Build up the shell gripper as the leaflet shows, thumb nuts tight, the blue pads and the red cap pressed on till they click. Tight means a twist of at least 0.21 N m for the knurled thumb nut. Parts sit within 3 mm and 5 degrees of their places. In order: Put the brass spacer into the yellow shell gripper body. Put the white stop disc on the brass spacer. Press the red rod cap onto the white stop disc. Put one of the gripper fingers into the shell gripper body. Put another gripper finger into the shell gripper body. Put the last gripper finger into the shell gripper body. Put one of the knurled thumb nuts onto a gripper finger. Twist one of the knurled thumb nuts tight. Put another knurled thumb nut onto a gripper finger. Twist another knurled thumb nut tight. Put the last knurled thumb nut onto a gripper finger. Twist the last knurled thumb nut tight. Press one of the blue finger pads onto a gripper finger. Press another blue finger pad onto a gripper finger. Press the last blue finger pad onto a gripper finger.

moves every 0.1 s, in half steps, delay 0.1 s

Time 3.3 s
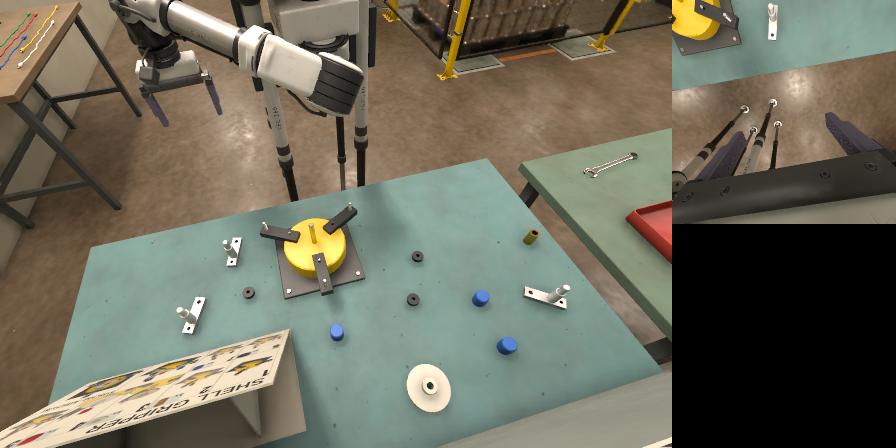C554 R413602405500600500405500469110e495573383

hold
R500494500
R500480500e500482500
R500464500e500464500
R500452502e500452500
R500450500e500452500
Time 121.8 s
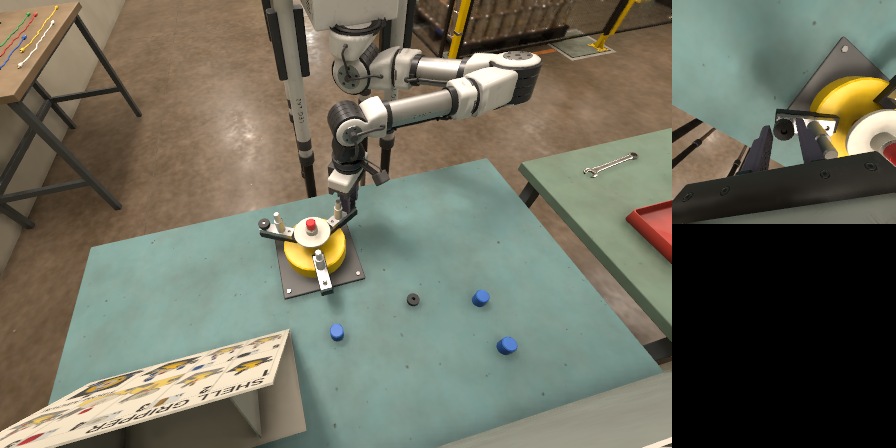C554 R501646375500600501465501406033e586587406

R500502500500376500500
R500500500500376500500
R500498500498376500500
R500500500498376500500
R500500500500376500500
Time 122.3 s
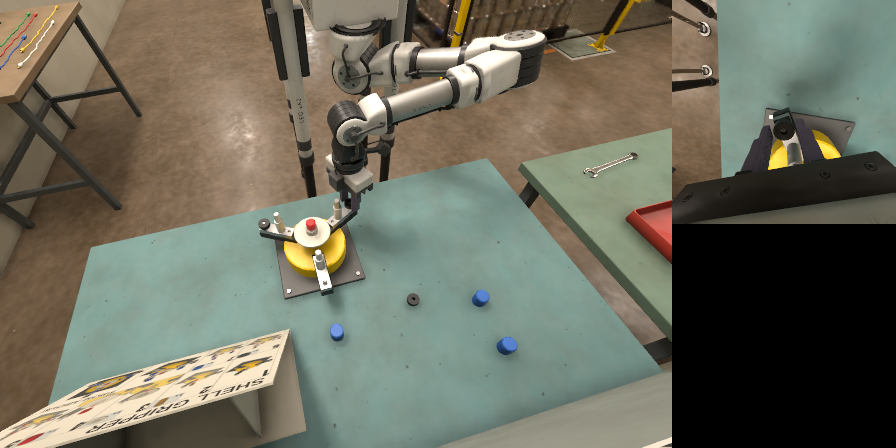C554 R501646375500600500569500428033e584578407

R502500500500376500500
R500500500500376500500
R500500502500376500500e498500500
R500500500500376500500e502506500
R500500500498376500500e502506500
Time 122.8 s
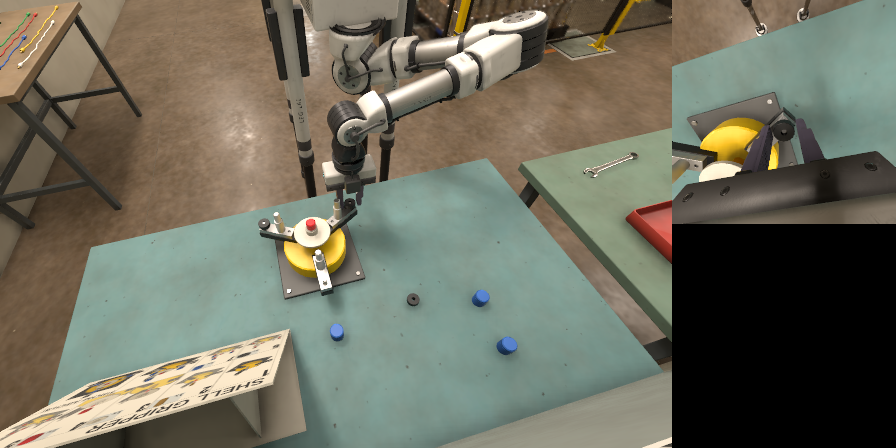C554 R501646375500600501595500531033e583571409

R500500500498382498466e502510496
R500500500500424500500
hold
R500500500500496500500
R500500500500508500500
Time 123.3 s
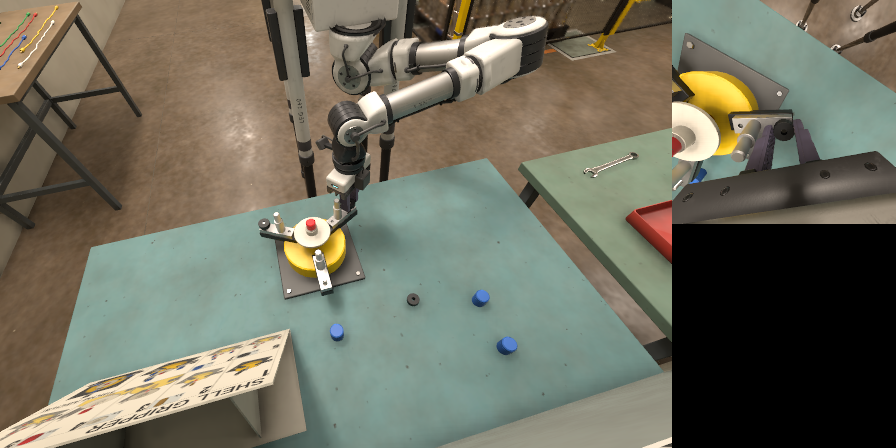C554 R501646375500600501555499583027e584573409

R500500500500550500500
R500500500500596500500
R500500500500620500500
R500500500500624500500e507538493
R500500500500624500500
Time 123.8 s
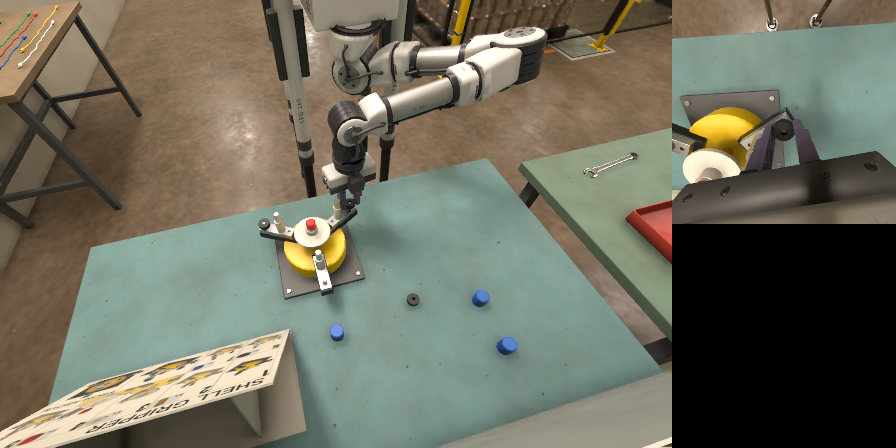C554 R501646375500600500595500531026e584577408

R500500500502624500500
R500500500502624500500
R500500500500624500500e503536494
R500500500500624500500
R500500500500624500500
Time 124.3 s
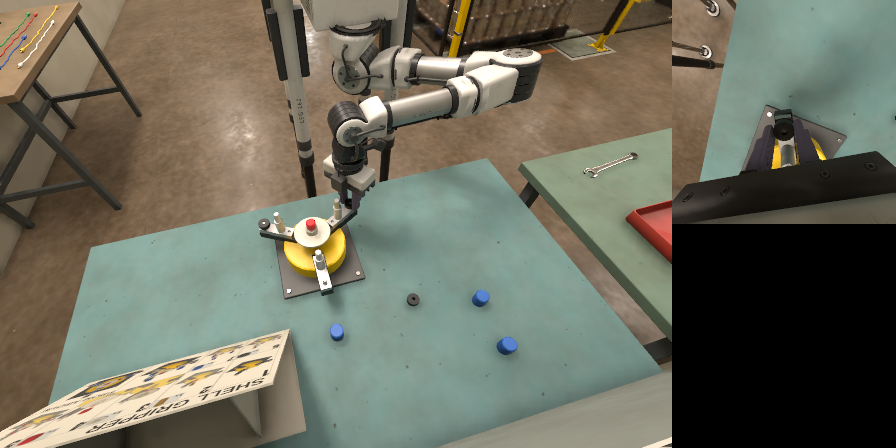C554 R501646375501600500569500428026e586586406

R500500502502626500500
R500500502502626500500
R500500502502624500500e501534494
R500500502502624500500
R500500502502624500500
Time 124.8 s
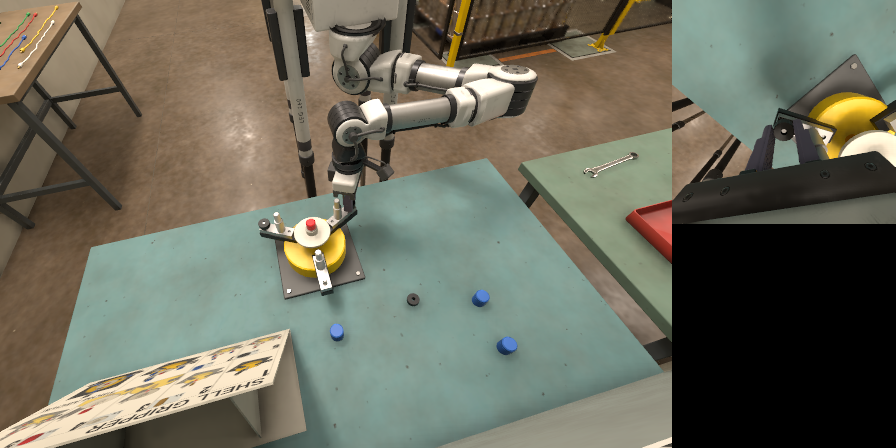C554 R501646375501600500465500406026e586594405

R500500502502624500500
R500500502502624500500
R500500502502626500500
R500500502502626500500e498508496
R500500502502624500500e498488500
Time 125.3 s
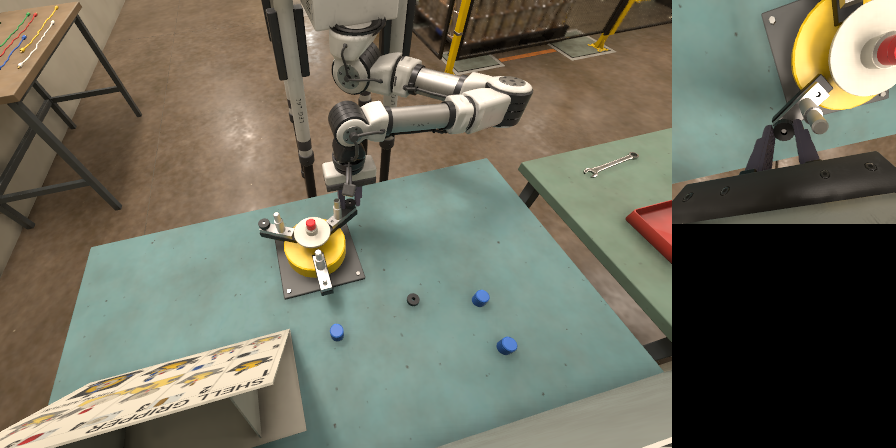C554 R501646375500600500400500491026e586599404

R500500502502624498500
R500500502500616500510
R500500502500576500507
hold
hold
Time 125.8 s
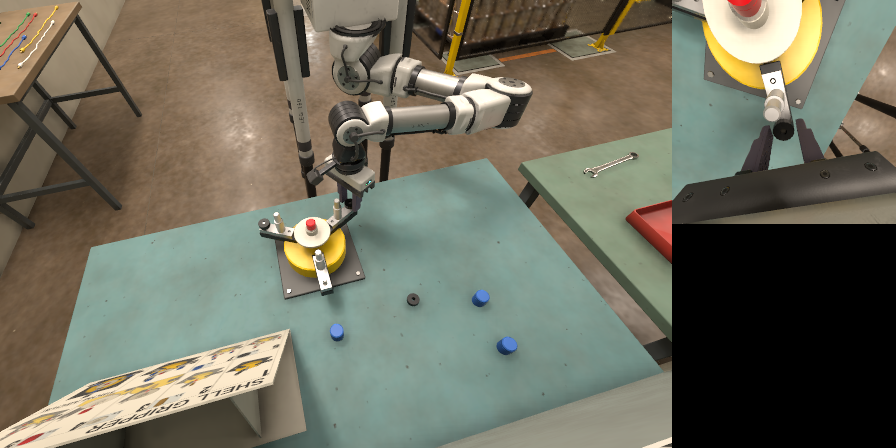C554 R501646375500600500430500572035e586600404

hold
hold
R500500500500450500500
R500500500500402500500
R500500500500378500500
R500500500500376500500
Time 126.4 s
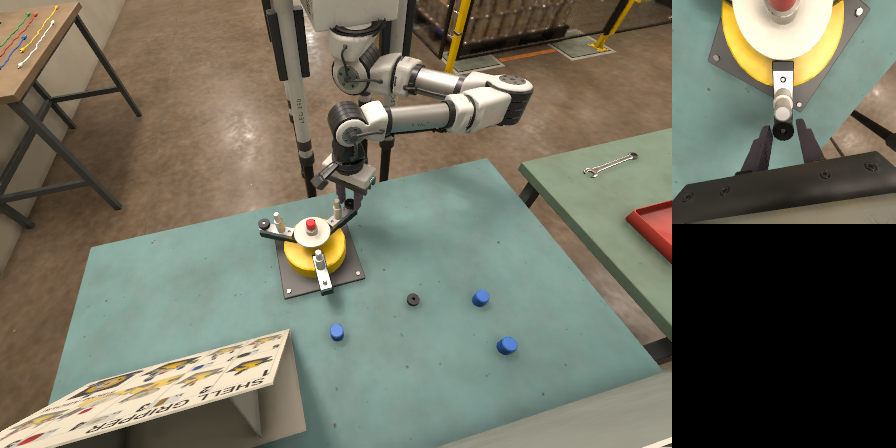C554 R501647375501600500411500545033e586598404

R500498500500374500500
R500498500500376500500
R500500500500376500500
R500500498500376500500
R500500500500376500500
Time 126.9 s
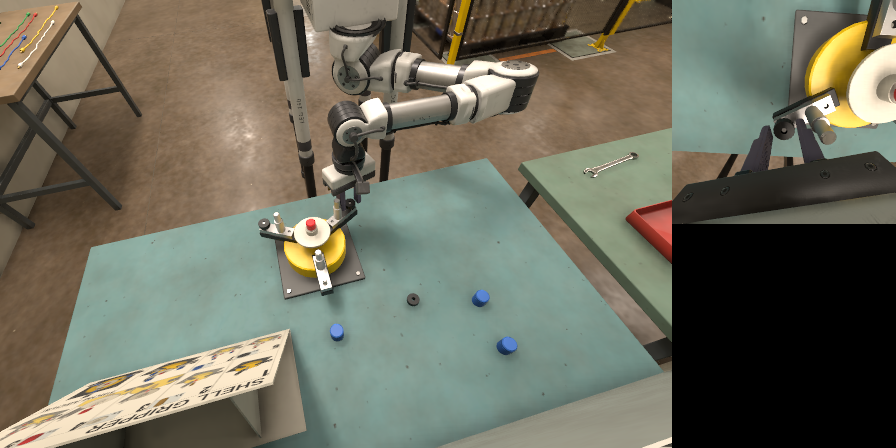C554 R501646375500600501421501439033e586591405

R500500500498376500500
R500500500498376500500
R500500500500376500500
R500500500500376500500e498474504
R500500500500374500500
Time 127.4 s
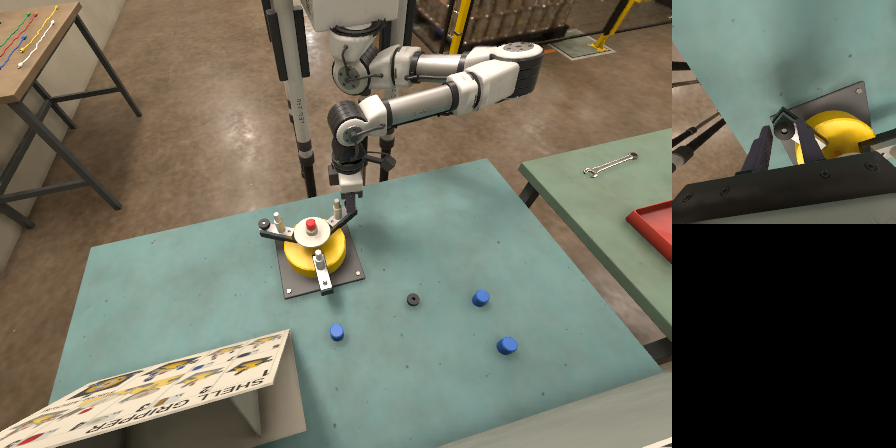C554 R501646375500600501520500402033e585583407

R500500500500374500500
R502500500500376500500
R500500500498376500500
R500500500498376500500
R500498500500376500500e494482503
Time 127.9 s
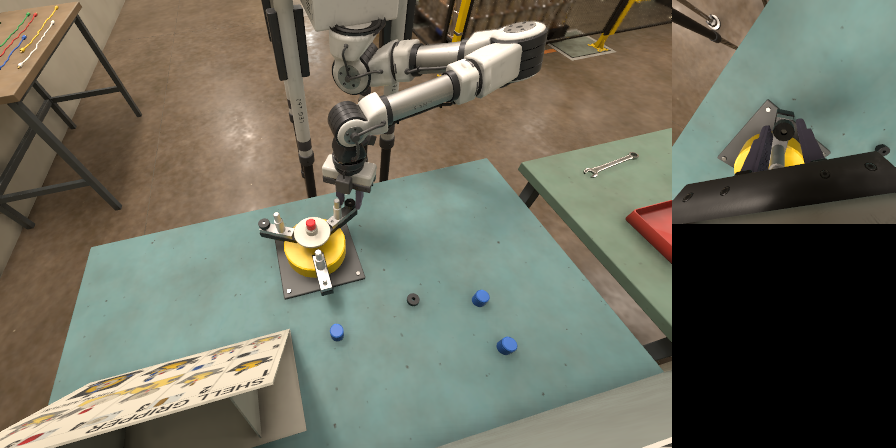C554 R501646375500600501597500476033e584574408

R500498500500376500500e498504498
R500500500500376500500
R500500500500384500466e502510498
R500500500500426500500e504520496
R500502500500470500500
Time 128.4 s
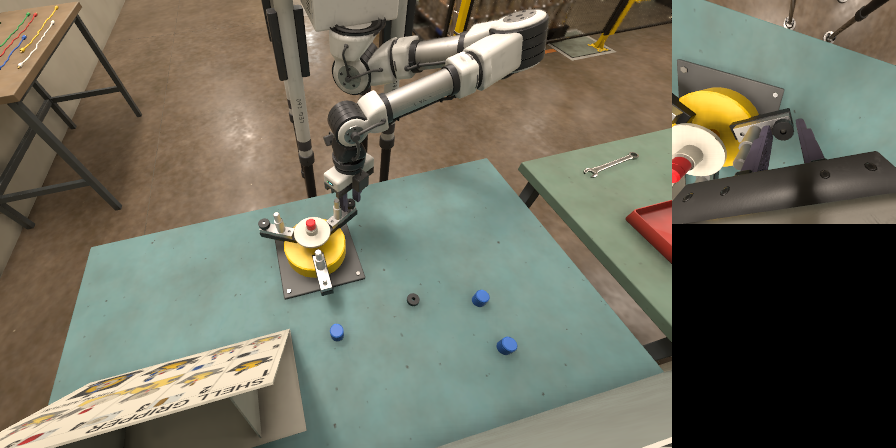C554 R501646375500600501566499576033e583572409

hold
R500500500
hold
R500500500500510500500
R500500500500550500500
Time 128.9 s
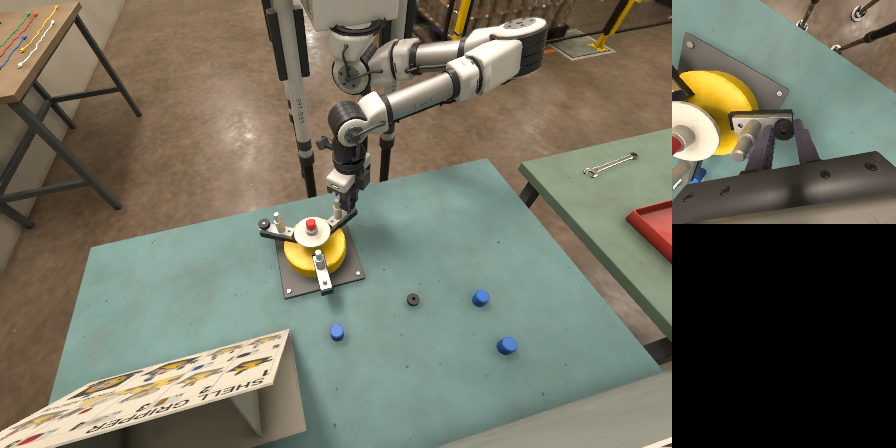C554 R501646375500600501555500584027e584574409

R500500500500596500500e505532492
R500500502500620500500
R500500502500624500500
R500500502500624500500e505536494
R500500500502624500500
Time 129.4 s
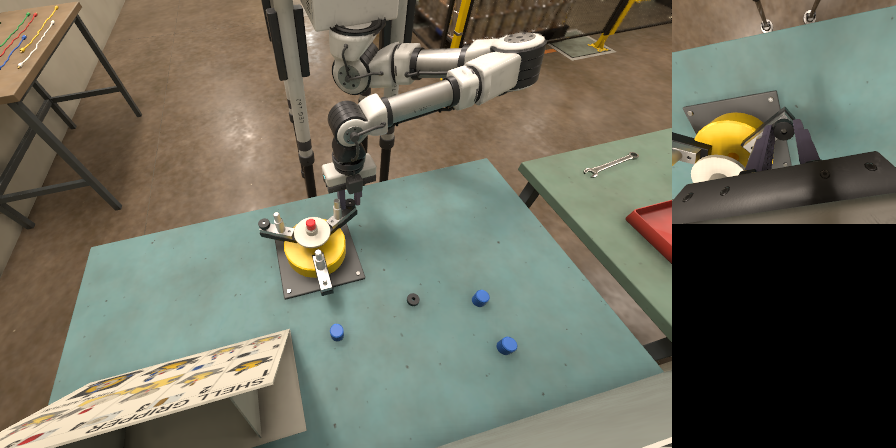C554 R501646375500600500598500520027e585580407

R500500502502624500500
R500500502500624500500
R500500502500624500500
R500500502500624500500e501534494
R500500502502626500500
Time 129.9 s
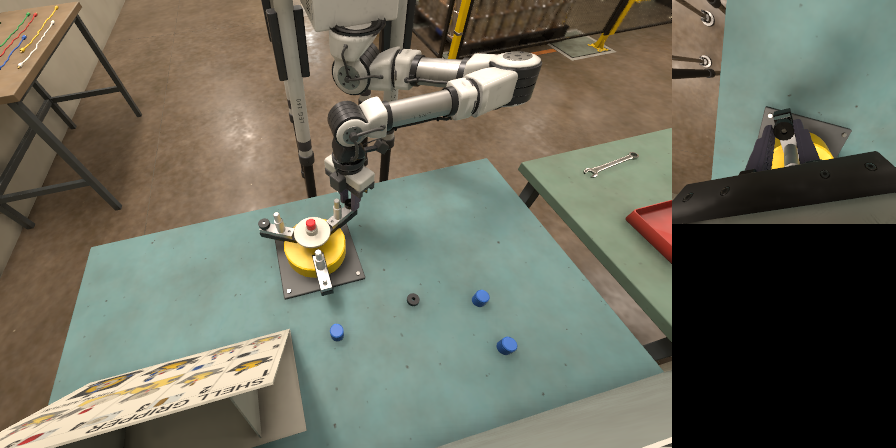C554 R501646375500600500561500421027e586588406

R500500502502626500500
R500500502502624500500
R500500502502624500500
R500500502502624500500e498526496
R500500502502624500500
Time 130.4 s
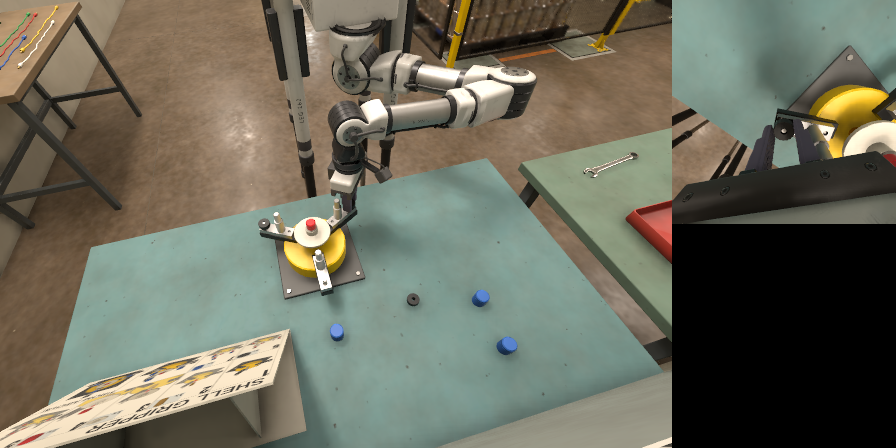C554 R501646375500600500455500411027e586595405

R500500502502624500500
R500500502502626498500
R500500502502626498500e500490498
R500500502502624500500e498484500
R500500502502624500500
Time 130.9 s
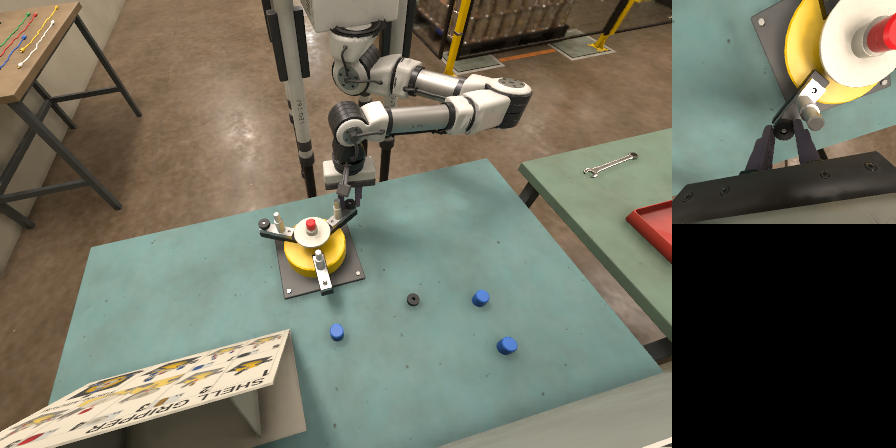C554 R501646375500600500400500502027e586599404

R500500502502616500510
R500500502500576500507
hold
R500500500
hold
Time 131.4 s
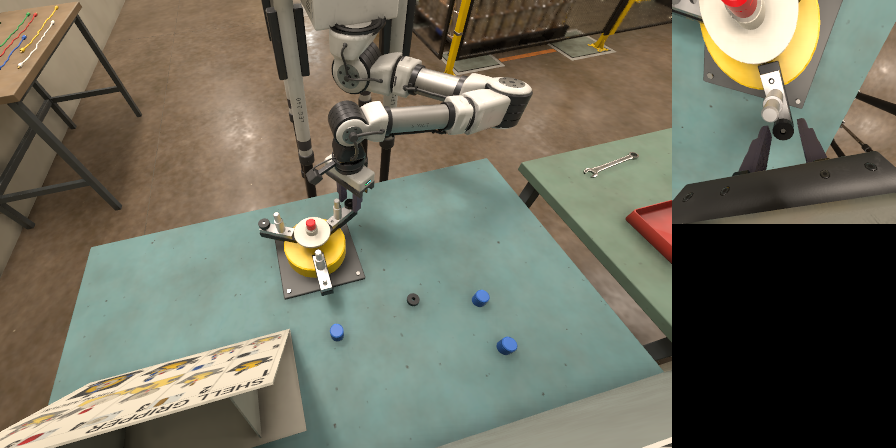C554 R501647375500600500431500572034e586600404

hold
hold
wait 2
R500500500500454500500
R500500500500406500500
R500500500500384500500
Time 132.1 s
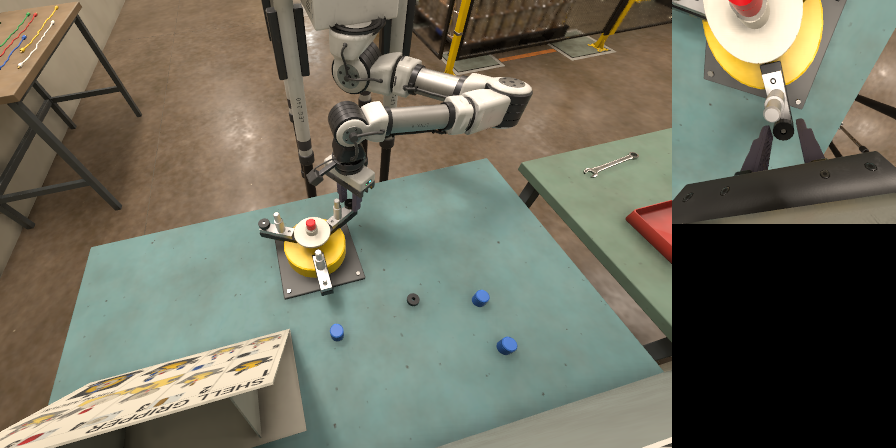C554 R501647375500600500423500563034e586599404

R500500500500382500500
R500500500500382500500
R500500500500382500500
R500498500500382500500
R500498500500382500500
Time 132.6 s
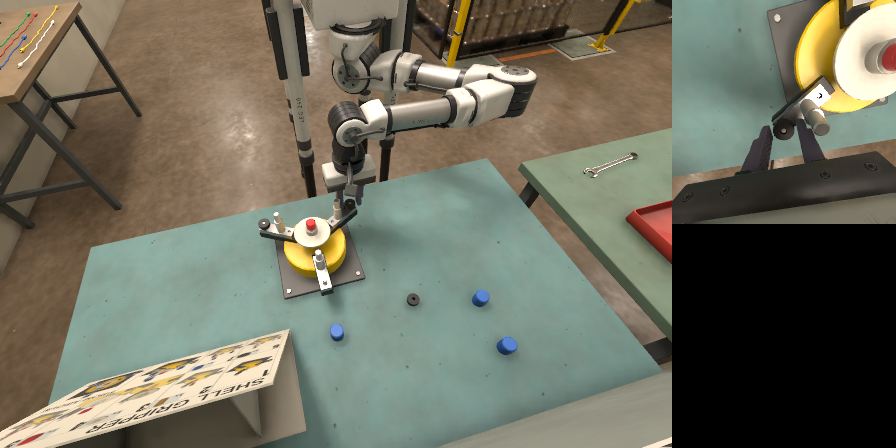C554 R501647375500600501407501464034e586593405

R500500498500382500500
R500500500500382500500
R500500500498382500500
R500502500500382500500
R500500500500382500500
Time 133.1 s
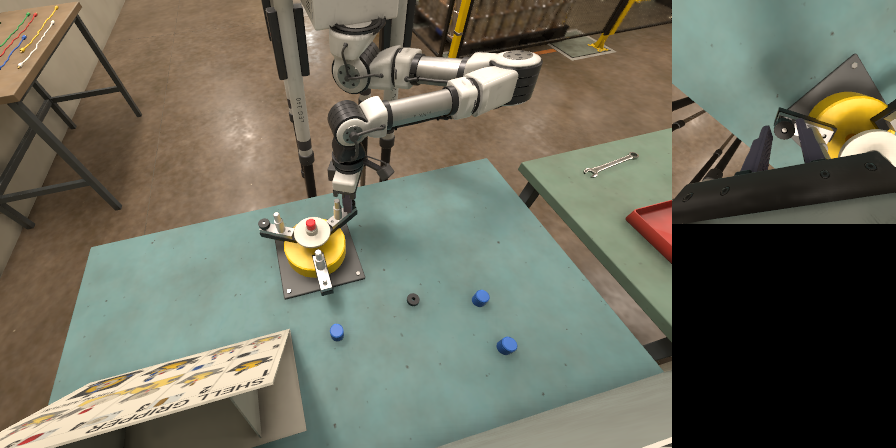C554 R501646375500600500486500401034e586586406

R500498500500382500500
R500500500500382500500
R500500500500382500500
R500500500500382498500
R500500500498382500500
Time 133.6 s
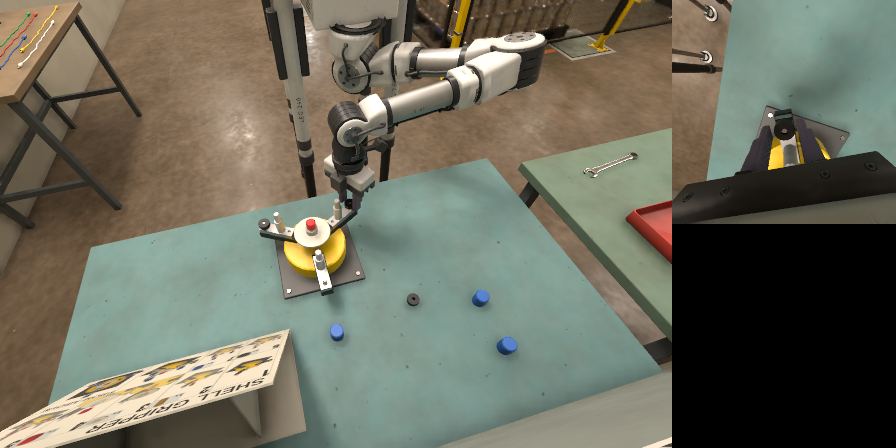C554 R501646375500600501580500440034e585578407

R500500500498382500500
R502500500500382500500
R500500500500382500500e498498502
R500500500500382500500e502510500
R500500500500382500500
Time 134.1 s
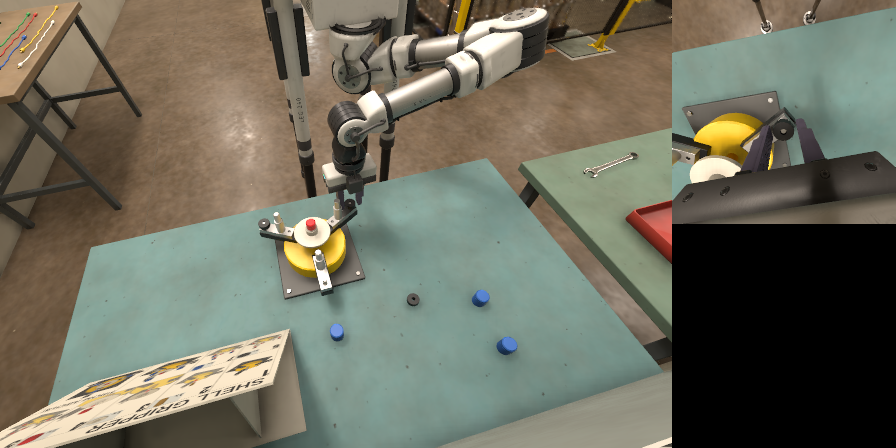C554 R501646375500600501591499541034e583571409

R500500498500382498500e502500498
R498500500498382498500e501510494
R500500500498390500466
R502500500500430500500
R500500500500472500500
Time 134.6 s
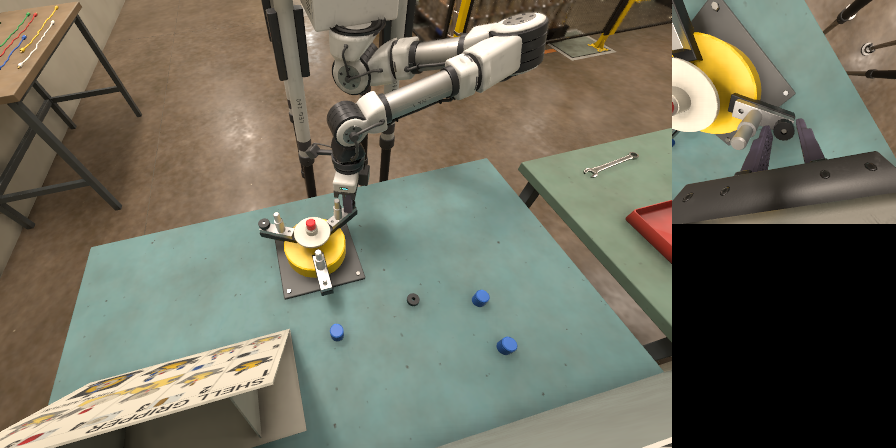C554 R501646375501600500511500599034e583571409

hold
R500500500
hold
hold
hold
R500500500502550500500
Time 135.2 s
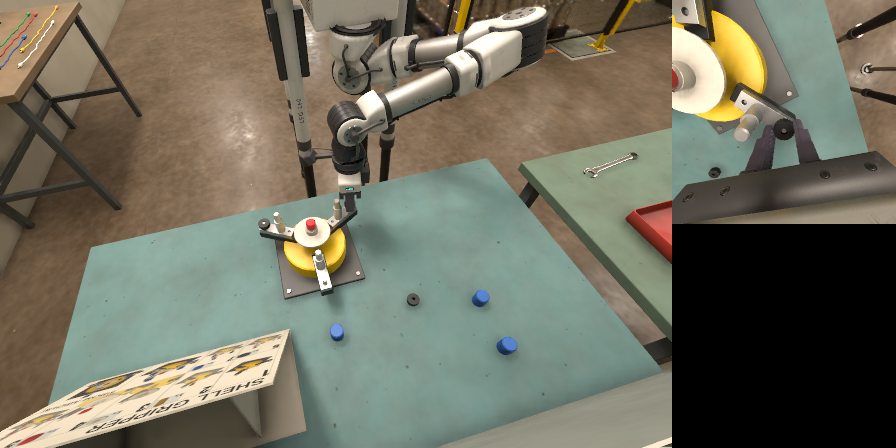C554 R501646375501600500498500600026e582570409

R500500500502600500500
R500500500502622500500
R500500500502622500500e511540493
R500500500502624500500
R500500500500624500500
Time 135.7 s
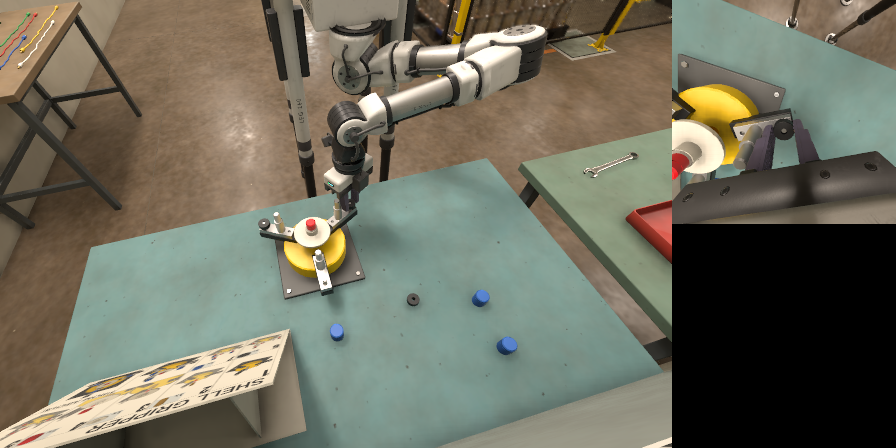C554 R501646375500600501577499564026e584576408

R500500500500624500500
R500500500502624500500e505536492
R500500500502624500500
R500500500500624500500
R500500500500624502500
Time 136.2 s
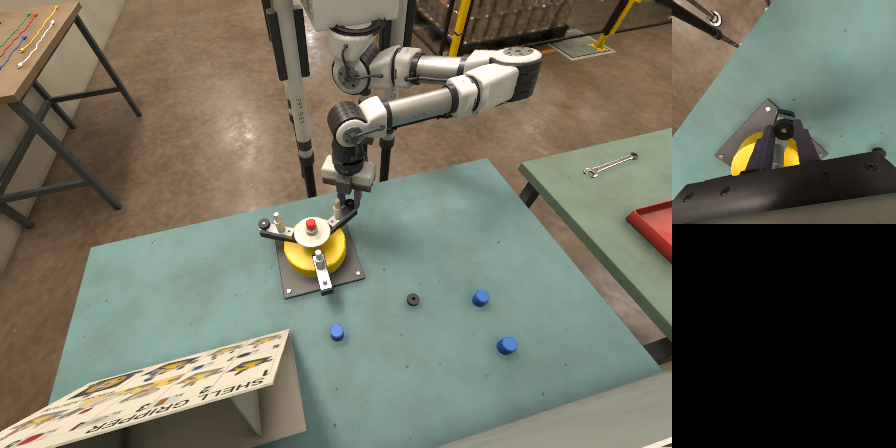C554 R501646375501600501591500459026e585585406

R500500502502624500500e504530496
R500500502502624500500
R500500502502624500500
R500500502502624500500
R500500502502624500500e500530496
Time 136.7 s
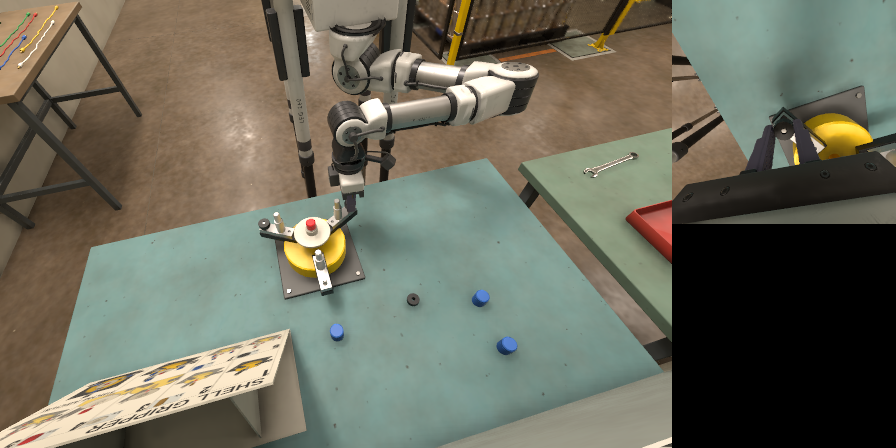C554 R501647375501600500503500400026e586592405

R500500502502624500500
R500500502502624500500
R500500502502624500500
R500500502502624498500
R500500502502622498500e500494498
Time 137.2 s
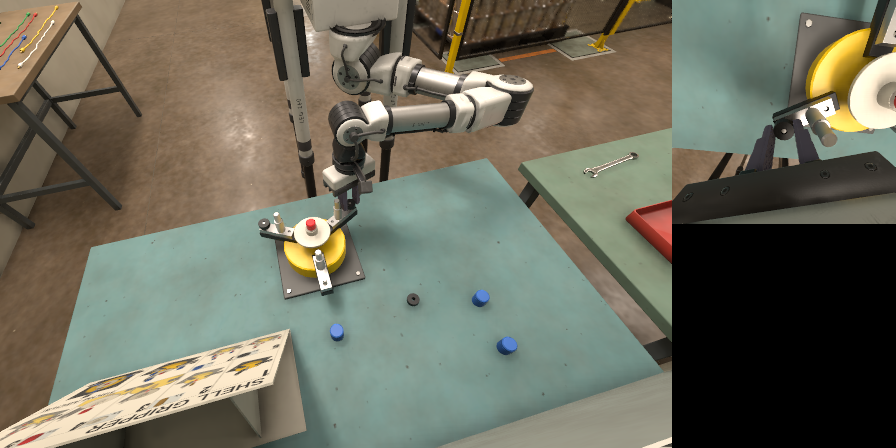C554 R501647375500600500412500453026e586599405

R500500502502622498500e502484500
R500500502502624498500
R500500502502616498500
R500500502502576500500
hold
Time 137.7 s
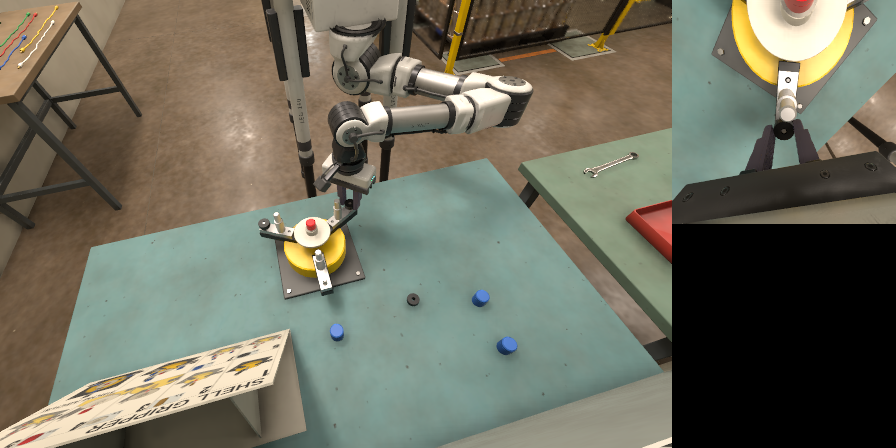C554 R501647375501600501415500553027e586599404

R500500500500508500500
hold
R498500500500502500510
R498502500500502500507
hold
hold
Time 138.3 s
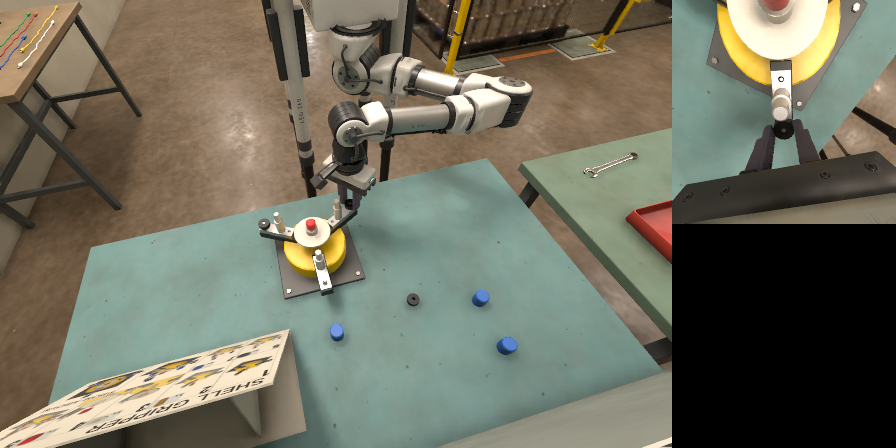C554 R501647375501600501418500558027e586599404

hold
hold
hold
hold
R502474500
R504446496
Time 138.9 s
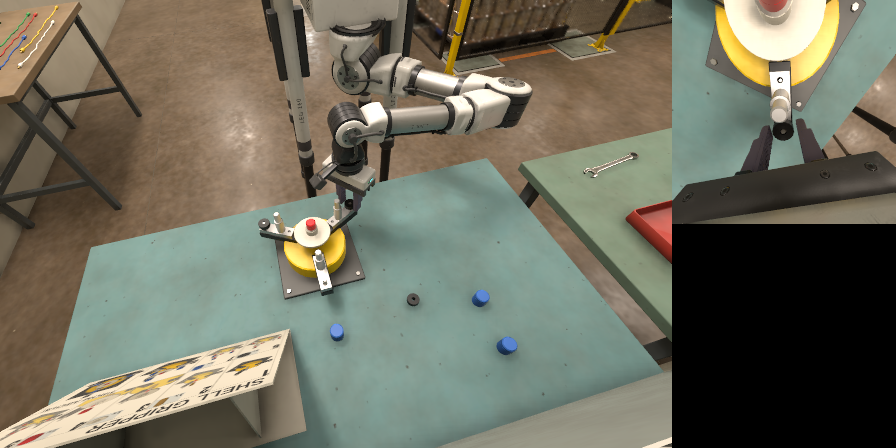C554 R501647375500600501419500558034e585600404

R522424484e508430521
R544424467e514432536
R569452441e518466540
R581490420500498500516e517508530
R575516420500482500500
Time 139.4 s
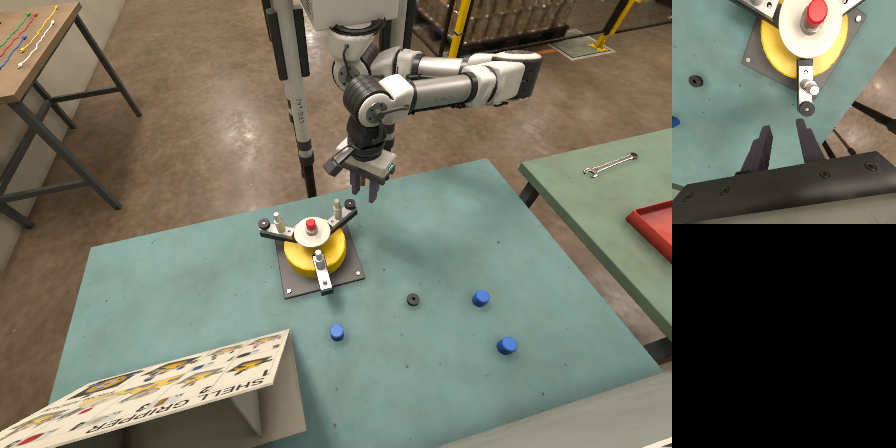C554 R511631366500600501419500558034e588588410

R558522430500464500500
R542524444498440498500
R533524453498422498500
R527522459498414498500
R524520460498412500500
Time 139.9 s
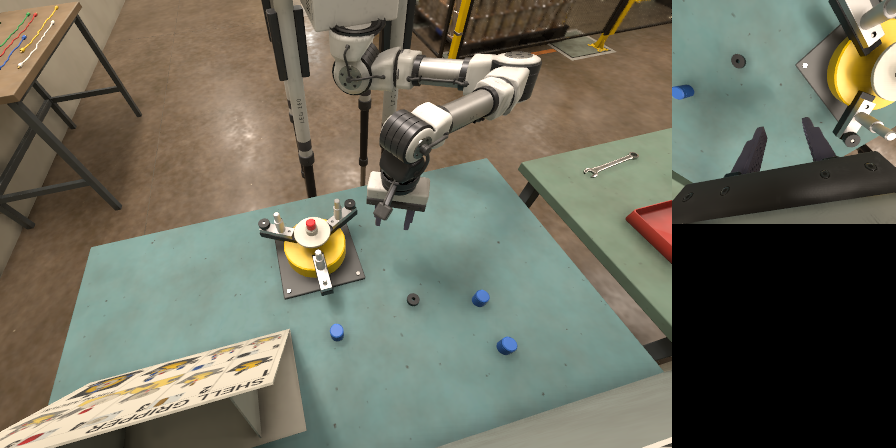C554 R524637350500600501401500514050e589590412

R520520464498412500500
R518520466498412500500
R516522467500412500500
R516520467500412500500
R515520469498412500500
